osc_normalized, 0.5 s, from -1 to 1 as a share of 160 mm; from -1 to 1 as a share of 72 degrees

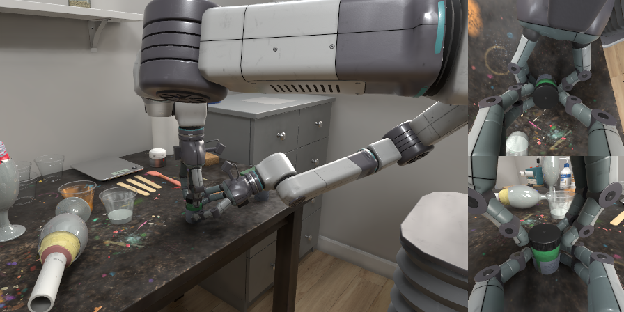R 645 134 27, 52 76 -38, 83 -56 0, 40, tips 0 -29 145, 12 27 147, -12 28 146. L 648 138 65, 0 0 -100, -89 46 0, 36, tips 0 28 145, 12 -26 147, -12 -24 146. Camera 87 656 404, 61 -73 -29, -76 -64 2

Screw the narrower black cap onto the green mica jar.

[0.000, 0.000, 0.000, 0.000, 0.000, 0.000, 0.11, 0.000, -0.033, 0.000, 0.000, 0.040, 0.000, 0.000, 0.036, 0.005, -0.003, 0.002, 0.006, 0.000, 0.000, 0.000, 0.24, 0.000, 0.024, 0.007, 0.000, -0.016, 0.000, 0.000, -0.027, 0.005]
